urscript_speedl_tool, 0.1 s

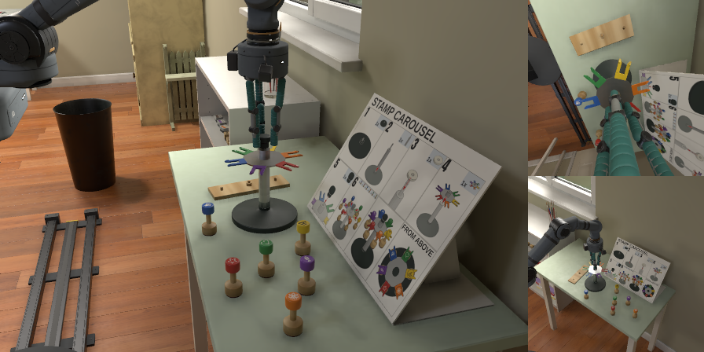R -4 380 1015, 0 100 -1, 70 1 71, 28. Camera 570, 0 42 91, 100 1 0

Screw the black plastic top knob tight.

speedl(in_tool([0.000, 0.000, 0.000, 0.01, 0.00, 0.27]), a=5)
rq_move(206)
